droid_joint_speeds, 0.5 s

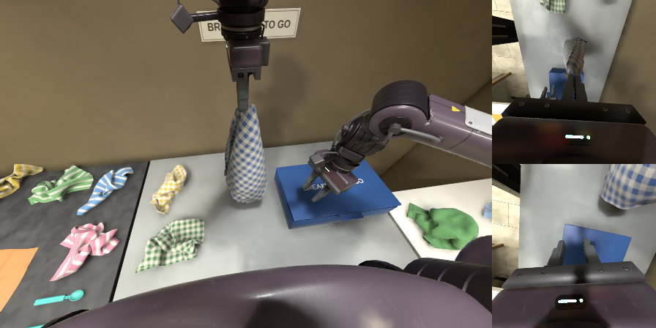R joints 106 78 -98 133 -83 19 40, 337 -239 233, -6 26 -96, 96 28 1, 35. L joints 159 -7 -132 83 -42 74 -83, 451 -51 469, 0 0 -100, 100 1 0, 2. Torso joints 766. Base. Head -8 52. Camera 129 -13 671, 61 -8 -79, -14 -99 0

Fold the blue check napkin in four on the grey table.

[0.42, -0.19, -0.40, 0.07, -0.02, -0.08, 0.05, 0.68, 0.00, -0.08, -0.10, -0.07, 0.33, 0.06, -0.48, 0.97, -0.002, 0.000, 0.000, 0.000, 0.00, 0.00]
